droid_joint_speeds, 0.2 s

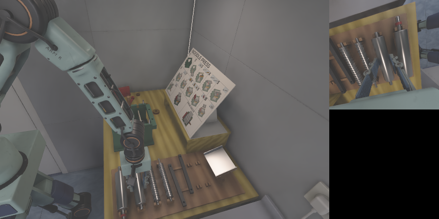R joints 3 35 -4 122 6 23 77, 428 -50 47, 0 0 -100, -100 0 0, 38. Torso joints 389. Base. Camera 406 -412 700, 24 75 -62, 96 -27 4

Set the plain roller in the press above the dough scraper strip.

[-0.05, -0.19, -0.04, 0.01, -0.02, 0.18, 0.02, 0.80, 0.000, 0.000, 0.000, 0.00]
